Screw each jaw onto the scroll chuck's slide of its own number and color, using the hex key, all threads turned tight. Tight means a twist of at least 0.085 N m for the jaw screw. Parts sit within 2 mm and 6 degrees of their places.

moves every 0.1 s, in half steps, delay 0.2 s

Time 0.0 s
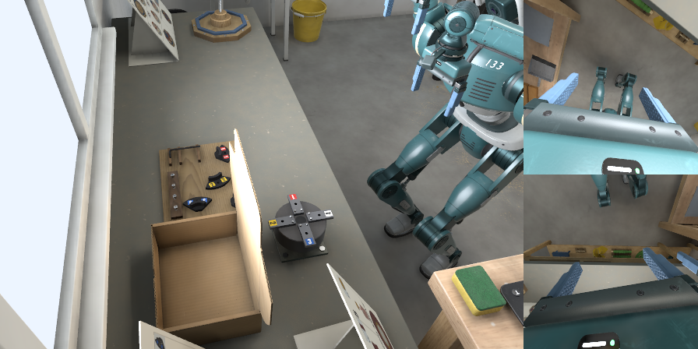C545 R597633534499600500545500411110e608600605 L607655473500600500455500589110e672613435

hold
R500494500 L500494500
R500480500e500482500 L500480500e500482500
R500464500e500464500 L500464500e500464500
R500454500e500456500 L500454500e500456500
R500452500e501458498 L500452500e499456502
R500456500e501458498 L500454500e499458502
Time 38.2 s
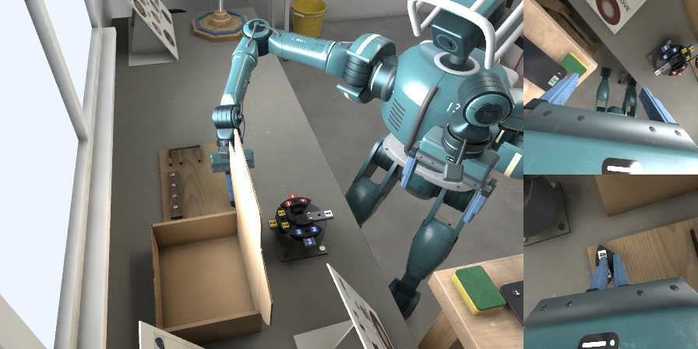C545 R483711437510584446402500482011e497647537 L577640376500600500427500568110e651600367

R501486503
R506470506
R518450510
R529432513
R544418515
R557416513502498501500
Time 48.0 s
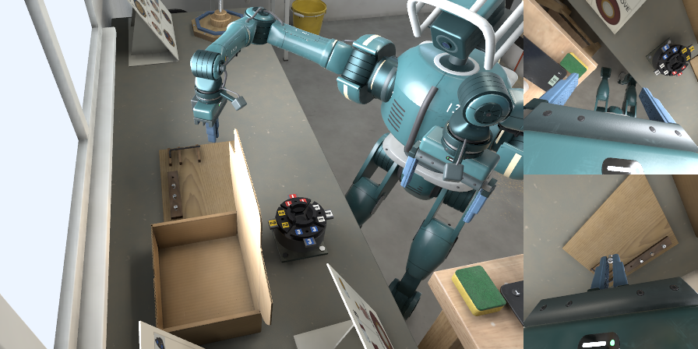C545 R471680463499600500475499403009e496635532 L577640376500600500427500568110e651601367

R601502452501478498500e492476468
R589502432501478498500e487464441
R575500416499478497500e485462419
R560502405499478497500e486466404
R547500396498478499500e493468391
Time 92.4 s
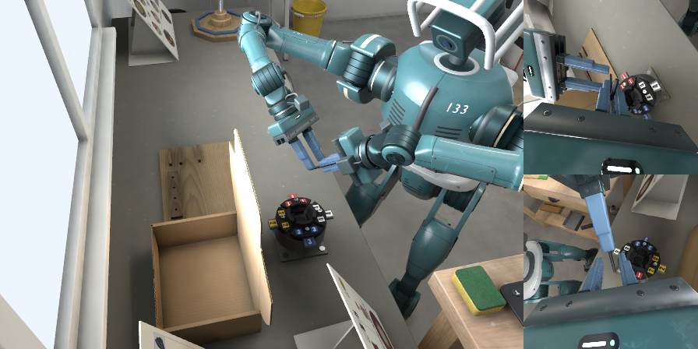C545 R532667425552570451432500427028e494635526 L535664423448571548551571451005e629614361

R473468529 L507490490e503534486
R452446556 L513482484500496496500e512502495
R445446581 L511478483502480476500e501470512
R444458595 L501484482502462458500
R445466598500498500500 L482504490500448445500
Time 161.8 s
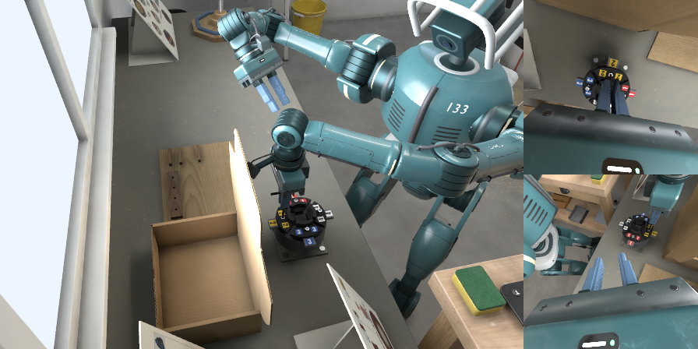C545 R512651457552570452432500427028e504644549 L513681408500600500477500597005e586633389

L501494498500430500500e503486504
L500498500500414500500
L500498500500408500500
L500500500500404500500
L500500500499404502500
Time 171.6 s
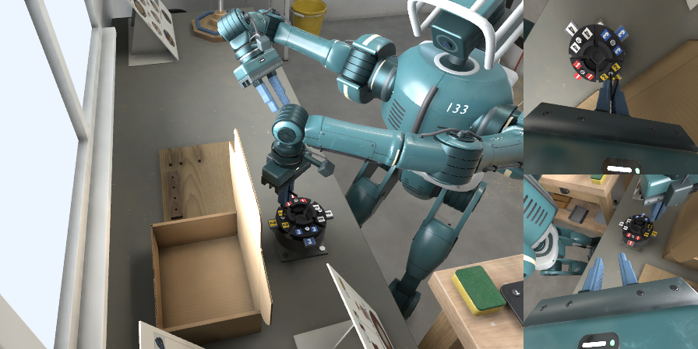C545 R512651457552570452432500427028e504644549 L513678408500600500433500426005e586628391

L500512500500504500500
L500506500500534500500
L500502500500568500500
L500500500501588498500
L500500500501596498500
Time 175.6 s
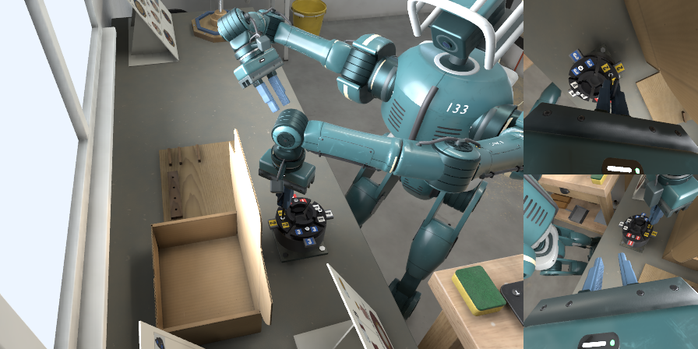C545 R512651457552570452432500427028e504644549 L513681408500600500415500553005e586631390

L499502502500532500500
L499502502500532500500
L499502502501534498500
L499502502501532498500
L499502502500520500500
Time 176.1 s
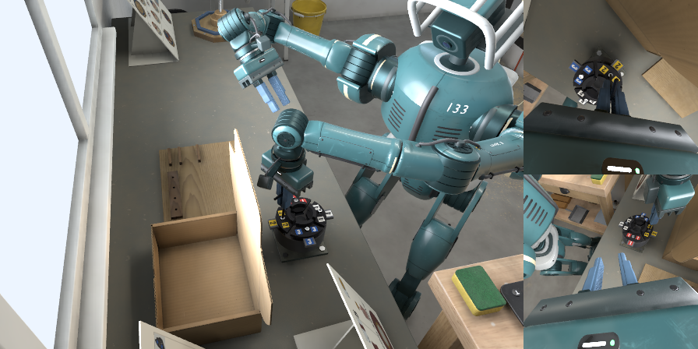C545 R512651457552570452432500427028e504644549 L513681408500600500435500576005e586632390

L500500500500494500500
hold
hold
hold
hold
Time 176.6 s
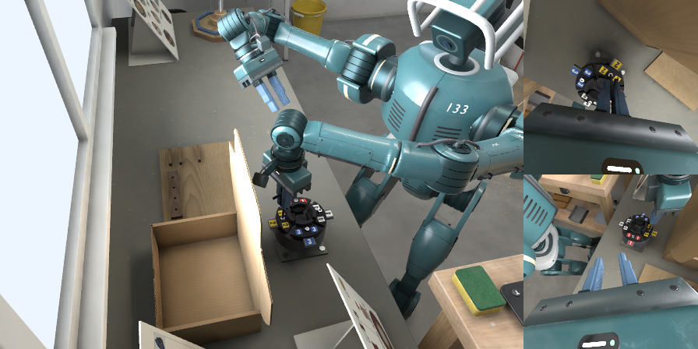C545 R512651457552570452432500427028e504644549 L513681408500600500443500582005e586632390

L500492500500492500500
L500482500500478500500
L500476500499452502500
L502478501499428502500
L504482500500410500500
L510486499500402500500
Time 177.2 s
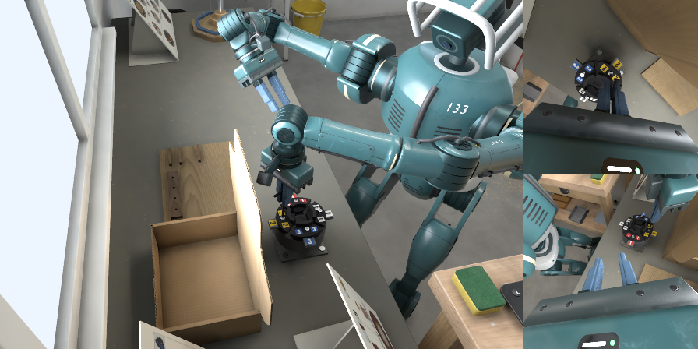C545 R512651457552570452432500427028e504644549 L512678408500600500428500569005e586631391

L516492500500396500500
L520496502502396501500
L521498500500396500500
L522500498500396500500
L521500495500394500500
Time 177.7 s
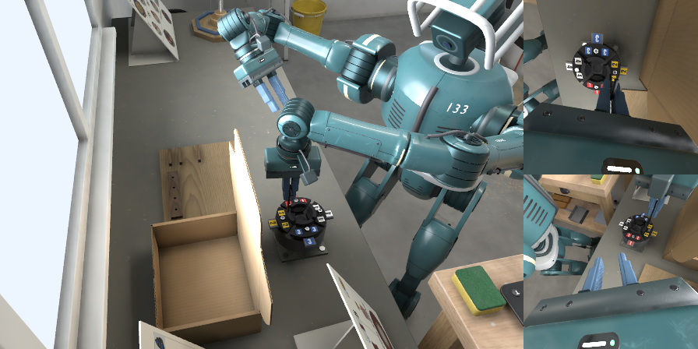C545 R512651457552570452432500427028e504644549 L516675408500600500401500483005e588627388

L521498495500394500500e521476486
L519498494500394500500
L516498491500394500500
L516500488500394500500
L515500485500392500500
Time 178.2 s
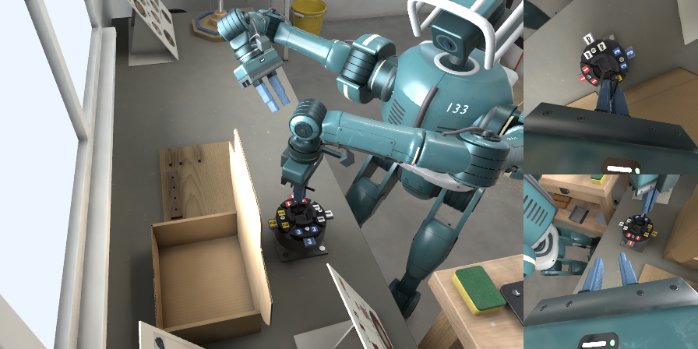C545 R512651457552570452432500427028e504644549 L521675407500600500451500413005e593622384

L512498486499396502500
L511498483500396500500
L510500481500396500500
L510502481500396500500
L509506484500400500500e512478504
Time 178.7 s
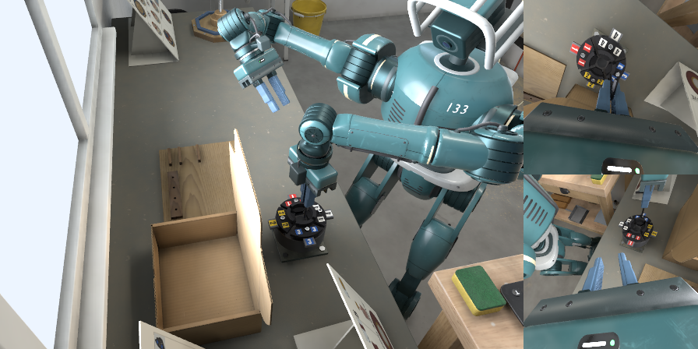C545 R512651457552570452432500427028e504644549 L525674403500600500556500417005e598617381

L506510489500410500500
L501512494498434499500
L499512497500460500500
L500506500500480500500
hold
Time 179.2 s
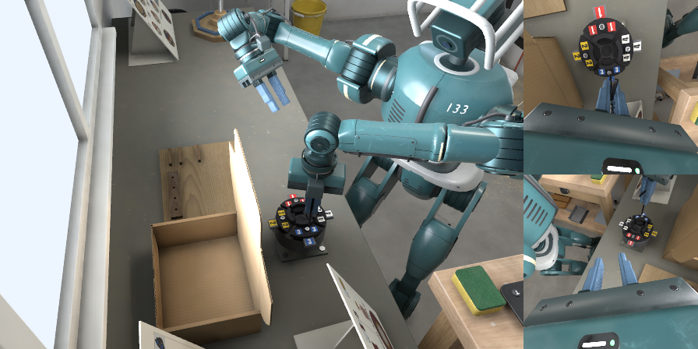C545 R512651457552570452432500427028e504644549 L527676400500600500599500488005e600613382

L500500500
hold
hold
L498502499
L496504498
L496506498
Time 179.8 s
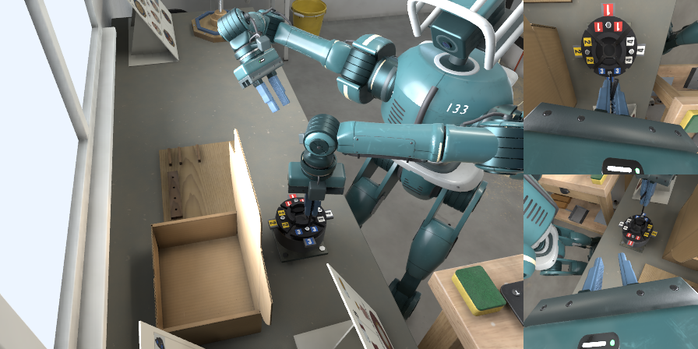C545 R512651457552570452432500427028e504644549 L527677399500600500600500497005e600613382

L498508499
L500510500
L501512503500506500500
L500508500500534500500
L500502500500568500500
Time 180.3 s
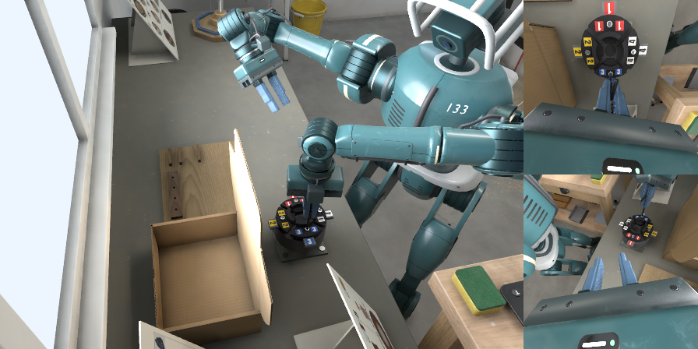C545 R512651457552570452432500427028e504644549 L526679399500600500600500496005e599614382

L500500500500592500500
L500500500500602500500
L500500500501606498500
L500500500501608498500
L502502501502608501500
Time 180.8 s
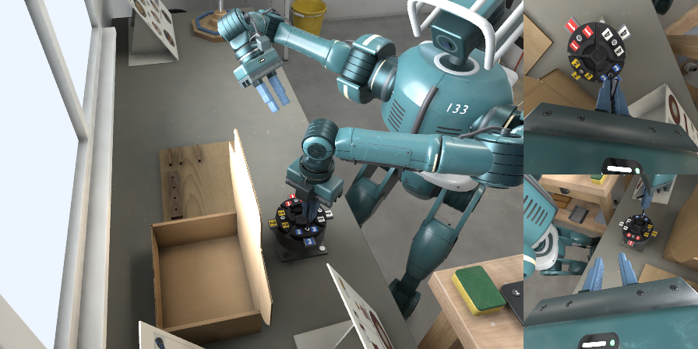C545 R512651457552570452432500427028e504644549 L526680399500600500570500429005e599618380

L502502501502610501500
L502500501501608498500
L502500501501608498500e497510496
L502500501501608498500
L502502501500608500500
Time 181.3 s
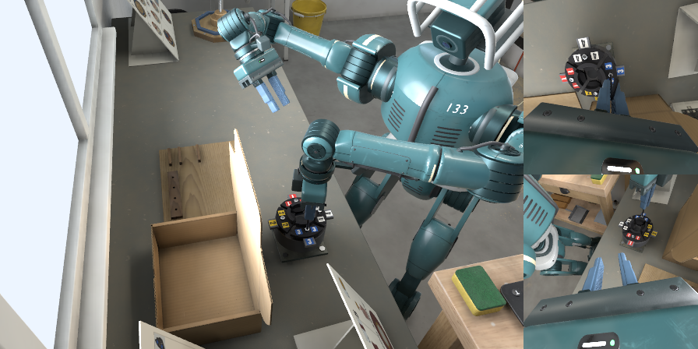C545 R511651457552570452432500427028e504644549 L526680399500600500475500403005e599623377

L503502499500610500500
L503502499501608498500
L501500498499608497500
L501500498499606497500
L501500498499608497500
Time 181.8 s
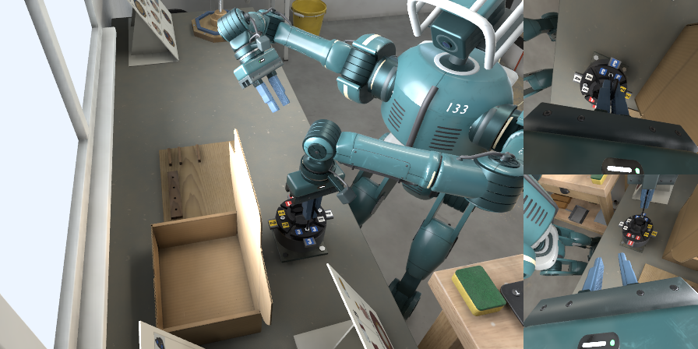C545 R511651457552570452432500427028e504644549 L526680399499600500404499471005e599627375

L501500498499608497500
L501500498500608500500
L501500498500608500500
L501500498498608499500e497502501
L501500498498602499500
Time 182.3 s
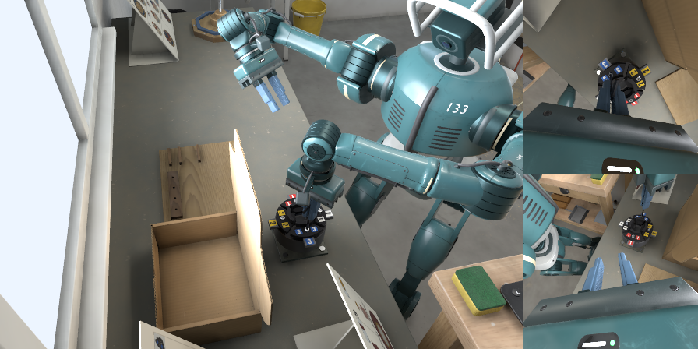C545 R511651457552570452432500427028e504644549 L526680399499600501426499567005e598631374

L501500498498562499500
L501500498498522499500
hold
hold
L501490498498494499500
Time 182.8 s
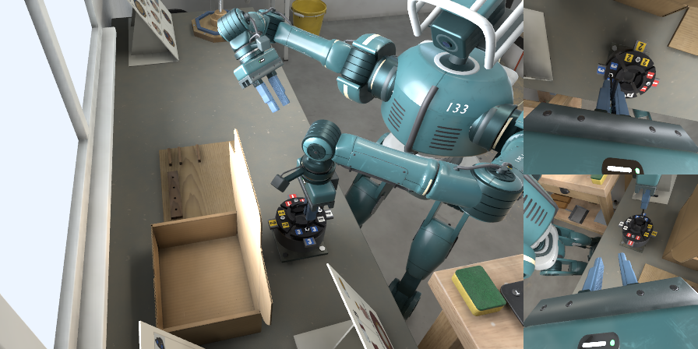C545 R511651457552570452432500427028e504644549 L526680399499600500477499597005e598632374

L501480498498486499500
L501482498500458500500
L499492502500428500500
L500498500500408500500
L500500500500398500500
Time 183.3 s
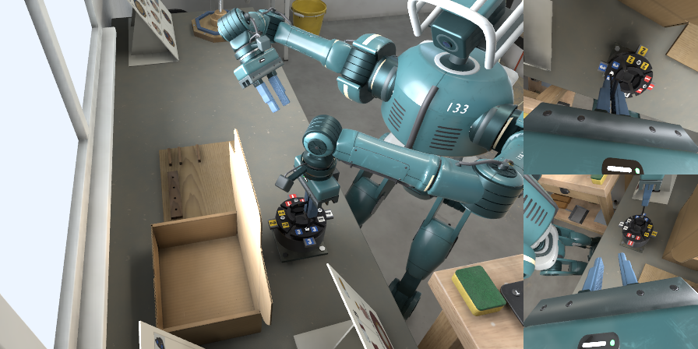C545 R512651457552570452432500427028e504644549 L527677399500600500462500593005e598630374

L502500501502392501500
L501500503501392503500
L500500500499392502500e504480505
L500500500500394500500
L499500502500390500500
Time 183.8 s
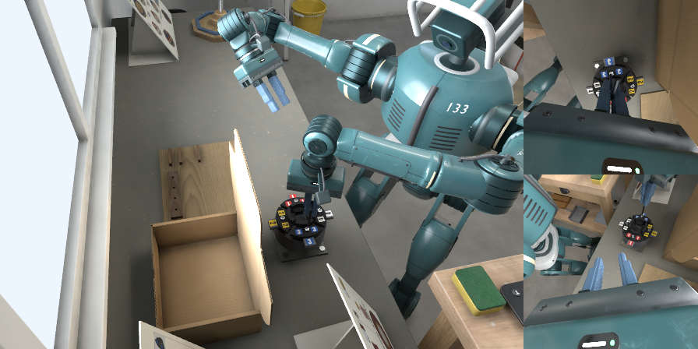C545 R512651457552570452432500427028e504644549 L527677399500600500402500522005e598628375

L499500502500392500500
L500500500500392500500
L500500500499392502500
L499500502499392502500
L499500502500392500500
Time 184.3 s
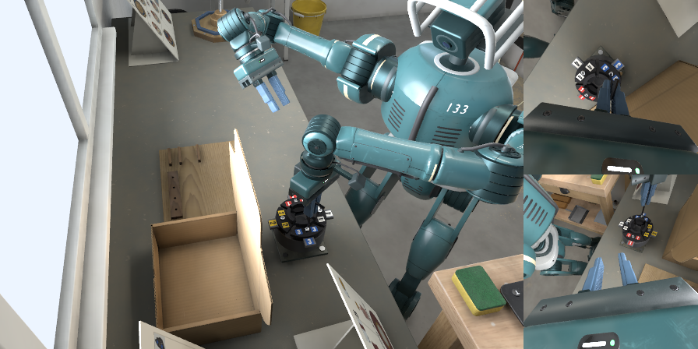C545 R512651457552570452432500427028e504644549 L527677399500600500439500421005e599624376

L500498500500392500500e501480510
L500498500500392500500
L500500500499392502500
L500500500500390500500
L500500500500392500500
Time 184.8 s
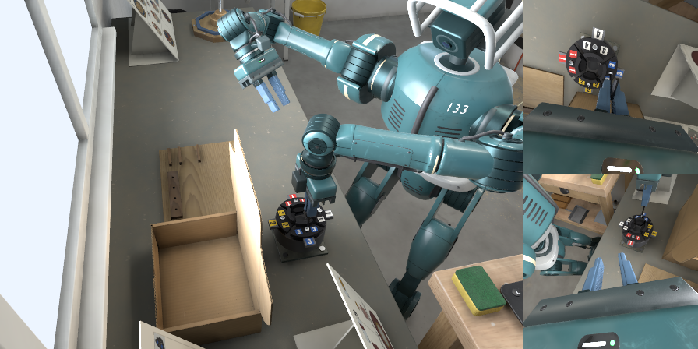C545 R512651457552570452432500427028e504644549 L526677400500600500536500407005e599619379

L498500499500392500500
L500500500500392500500e503476515
L500500500499392502500
L500500500500392500500
L500500500500390500500
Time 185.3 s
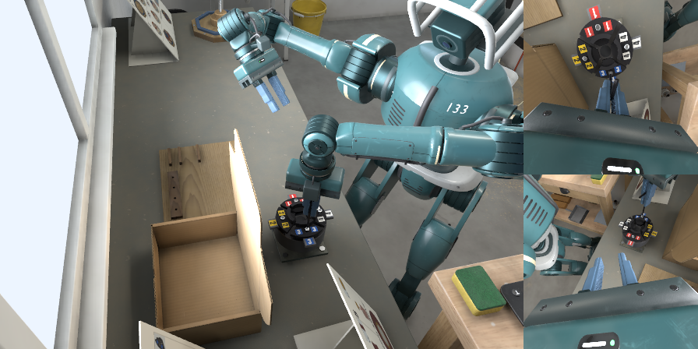C545 R512651457552570452432500427028e504644549 L526677399500600500599500483005e599614382

L498498499500392500500
L500500500500400500500
L501500498500438500500
L500500500500478500500
hold
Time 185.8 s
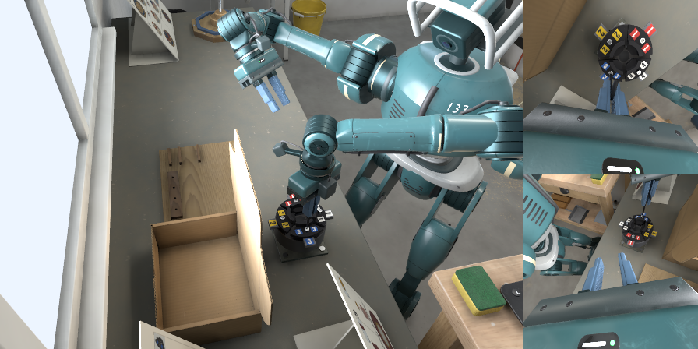C545 R512651457552570452432500427028e504644549 L526677399500600500574500567005e600609386

L500500500500500500500
hold
L500506500
L500512500
L500514500
L500512500500506500500
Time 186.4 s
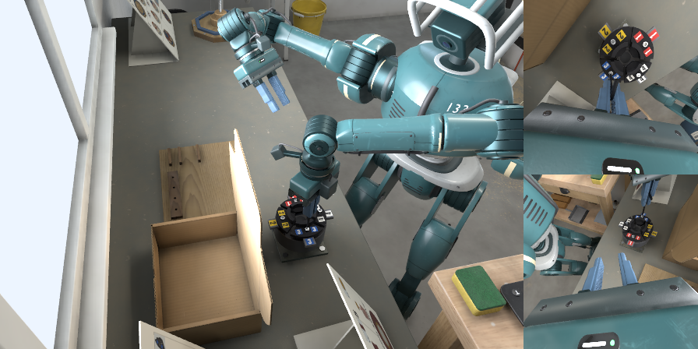C545 R512651457552570452432500427028e504644549 L526678399500600500567500574005e599609386

L500508500500534500500
L500504500500568500500
L500502500500592500500
L500502500500602500500
L499502502500606500500
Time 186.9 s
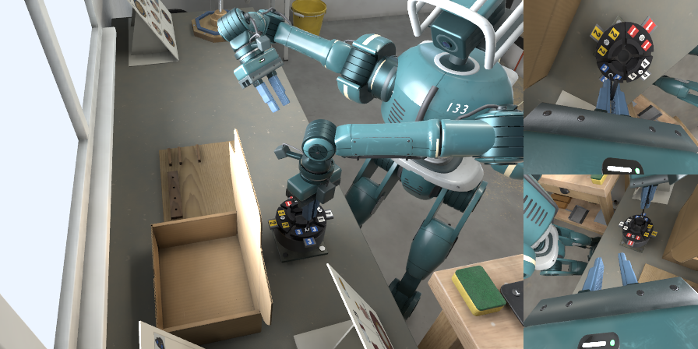C545 R512651457552570452432500427028e504644549 L526680399500600500584500554005e599611385

L499502502500608500500
L499502502501610498500
L500502500503608499500e499516488
L502502501502606501500
L502502501502608501500
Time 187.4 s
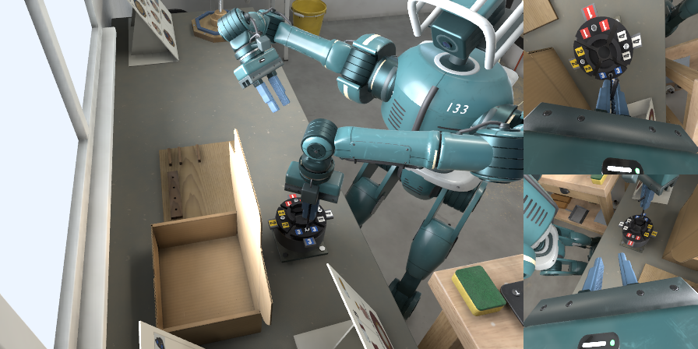C545 R512651457552570452432500427028e504644549 L526680399500600499594500467005e599617381

L501502503501608498500
L502502501501606498500
L502502501501608498500
L502502501501608498500
L502502501501608498500
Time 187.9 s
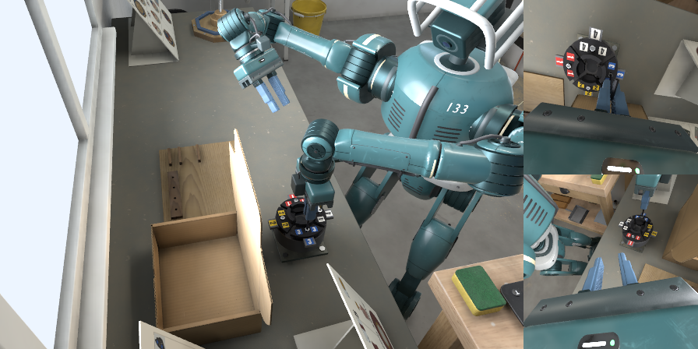C545 R511651457552570452432500427028e504644549 L526680399500600499511499401005e599621378

L502502501501606498500
L503502499501608498500
L503502499501608498500e497512496
L503502499501608498500
L501502498499606497500
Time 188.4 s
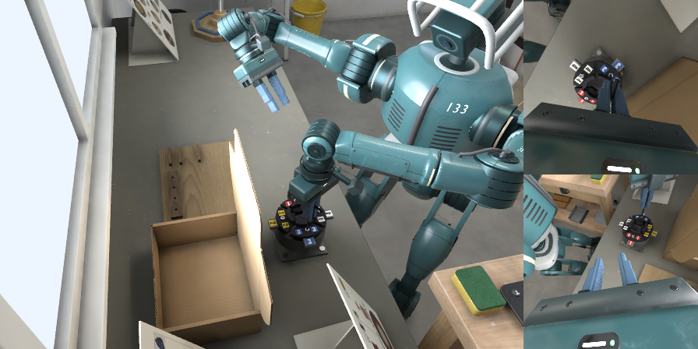C545 R511651457552570452432500427028e504644549 L526680399499600500421499439005e599626375

L501502498499606497500
L501502498499608497500
L501502498499610497500
L501502498499608497500
L501502498501608498500
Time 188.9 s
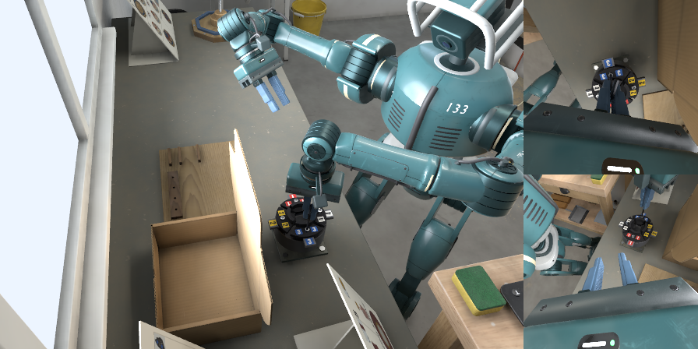C545 R511651457552570452432500427028e504644549 L526680399499600500403499526005e598630374

L501502498501600498500e497502501
L501502498498562499500
L501502498498522499500
hold
hold
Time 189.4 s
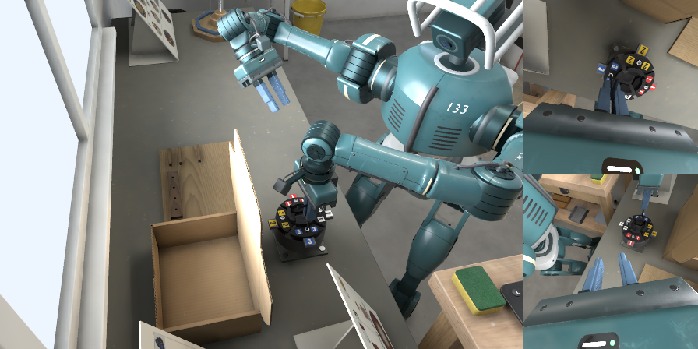C545 R512650457552570452432500427028e504644549 L526680399499600500469500595005e598631374

L501490498498494499500
L501480498498486499500
L501480498498458499500
L499492502499428502500
L499500502499408502500
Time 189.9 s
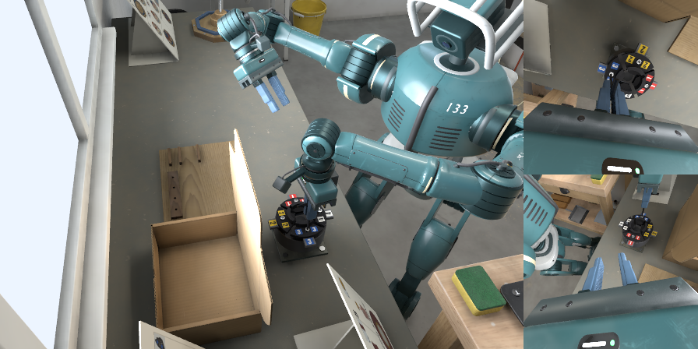C545 R511651457552570452432500427028e504644549 L526679399500600500468500595005e598630374

L502500501502398501500
L502500501502394501500
L500500500500392500500
L499500502500392500500
L499500502499390502500
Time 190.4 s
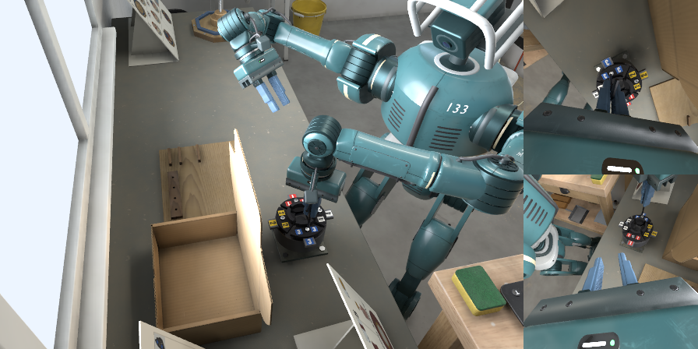C545 R512651457552570452432500427028e504644549 L527678399500600500406500535005e598628375

L500500500499392502500e504480505
L502498501500392500500
L501498503500390500500
L499500502499390502500
L500500500499392502500
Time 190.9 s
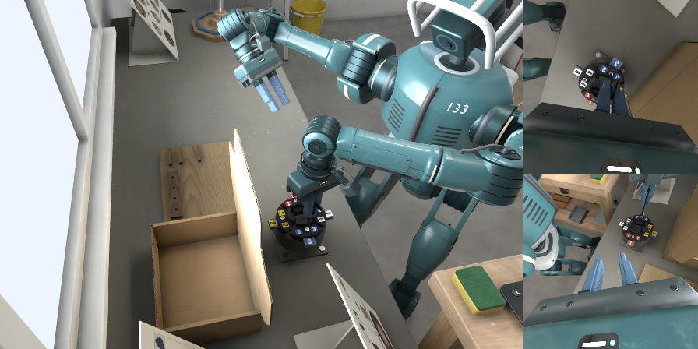C545 R512650457552570452432500427028e504644549 L527678399500600500415500447005e599624376

L498500499500392500500
L497500501500390500500
L498500499500392500500e503480511
L500500500499392502500
L500500500499390502500
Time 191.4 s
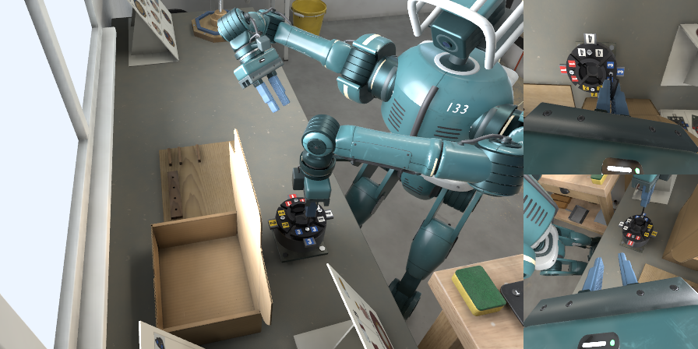C545 R512651457552570452432500427028e504644549 L526678400500600500513500401005e599620378

L500500500500392500500
L498500499500392500500
L498498499500392500500
L500498500500392500500
L500500500500392500500e504476518
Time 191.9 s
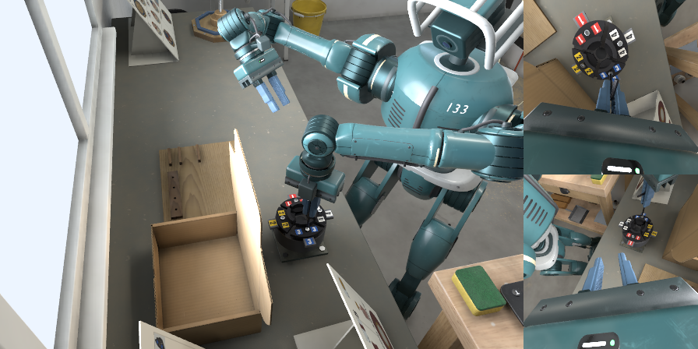C545 R512651457552570452432500427028e504644549 L526678399500600500587500450005e599615381

L500500500500390500500
L500500500500390500500
L501500498500400500500
L501500498500438500500
hold
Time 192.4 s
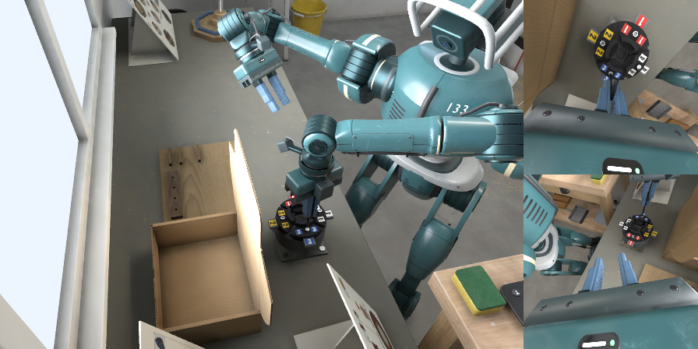C545 R512651457552570452432500427028e504644549 L526678399500600500587500550005e599610386

L500500500500498500500
hold
hold
L500506500
L500512500
L500516500
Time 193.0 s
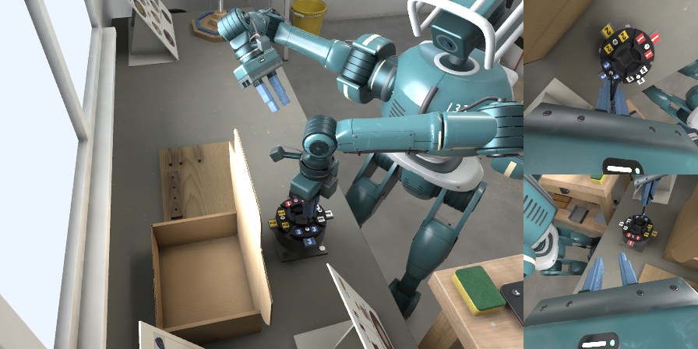C545 R512651457552570452432500427028e504644549 L526678399500600500562500578005e599608387

L500512500500504500500
L500506500499534502500
L500502500500568500500
L500502500500590500500
L499502502500602500500
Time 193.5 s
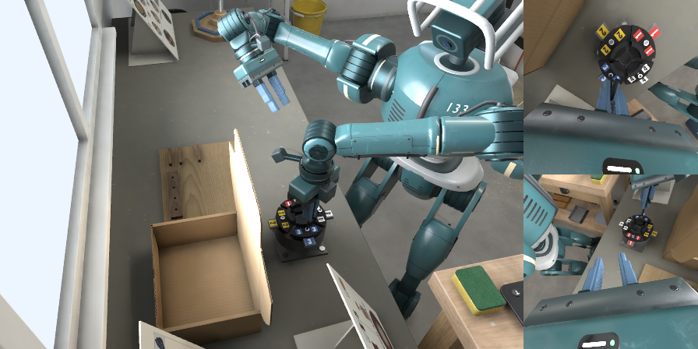C545 R512651457552570452432500427028e504644549 L526680399500600500570500571005e599610386

L499502502500608500500
L499502502500608500500
L499502502502608501500
L502502501503608499500
L502502501501608498500
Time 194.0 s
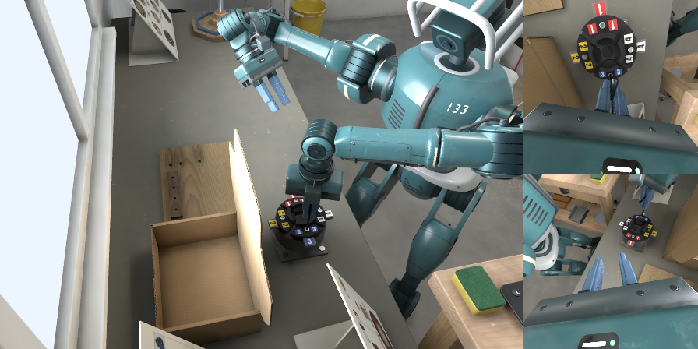C545 R512651457552570452432500427028e504644549 L526680399500600499596500473005e599615382

L501502503500608500500e500514491
L501502503501610498500
L502502501501608498500
L502502501503610499500
L502502501503610499500
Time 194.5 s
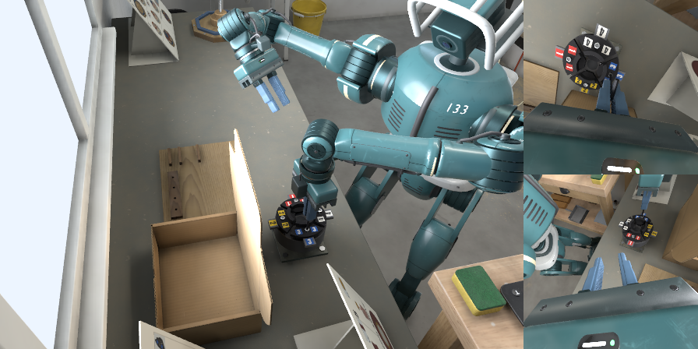C545 R512651457552570452432500427028e504644549 L526680400500600499526499403005e599620379

L502502501501610498500
L502502501501610498500
L503502499501610498500e498512495
L503502499501608498500
L503502499499608497500
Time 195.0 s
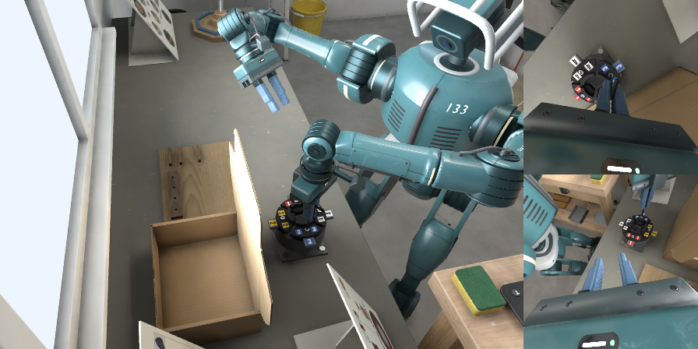C545 R511651457552570452432500427028e504644549 L526681399499600500437499422005e599625376

L503502499499610497500
L501502498499610497500
L501502498499608497500
L501502498499608497500
L501502498499608497500
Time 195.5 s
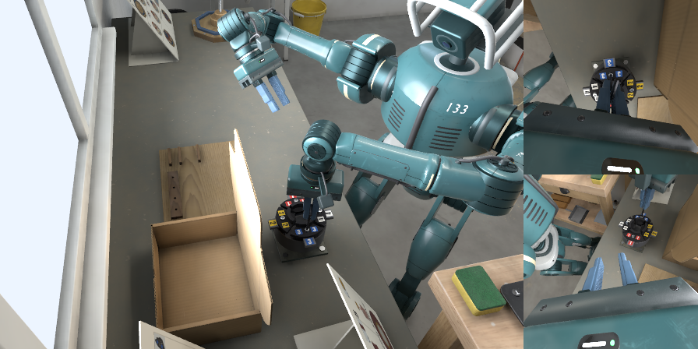C545 R511651457552570452432500427028e504644549 L526681399499600500401499514005e598629375

L501502498501610498500
L501502498501600498500
L501502498499562497500
L501502498498522499500
hold
